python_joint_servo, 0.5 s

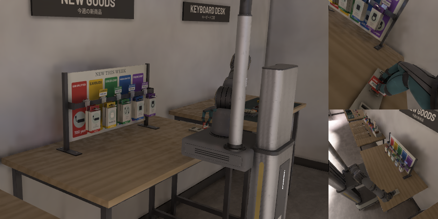R joints 78 51 16 88 44 46 -95, 366 -358 58, 7 24 -97, 100 -1 6, 0, tips 13 33 104, 18 45 105, 3 45 106. Torso joints 575. Base. Camera -687 1516 622, 57 -79 -22, -81 -59 3
arm.servo_j([1.358, 0.898, 0.287, 1.534, 0.762, 0.798, -1.658])
arm.gripper.move(0.000)
arm.move_thumb(0.013, 0.033, 0.104)
arm.move_index(0.018, 0.045, 0.105)
arm.move_middle(0.003, 0.045, 0.106)
torso.move(0.575)
base.move(0.000, 0.000, 0.000)

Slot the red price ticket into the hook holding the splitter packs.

arm.servo_j([1.355, 0.823, 0.283, 1.550, 0.751, 0.839, -1.609])
arm.move_thumb(0.014, 0.043, 0.101)
arm.move_index(0.018, 0.038, 0.102)
arm.move_middle(0.003, 0.040, 0.103)
